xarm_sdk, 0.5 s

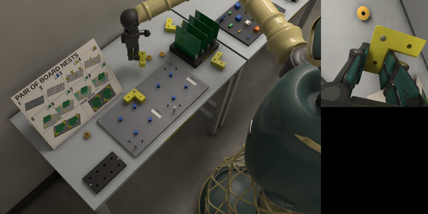R 766 -362 81, 1 0 -100, -25 97 0, 29. Base. Camera 379 590 1317, 13 -49 -86, -97 -26 0
arm.set_servo_cartesian([766.3, -361.6, 80.9, -179.7, 0.4, -165.6])
arm.set_gripper_position(224)
base.move(0.0, 0.0, 0.0)

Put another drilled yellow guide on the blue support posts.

arm.set_servo_cartesian([648.7, -367.0, 84.4, -179.9, 0.1, -128.5])
arm.set_gripper_position(157)
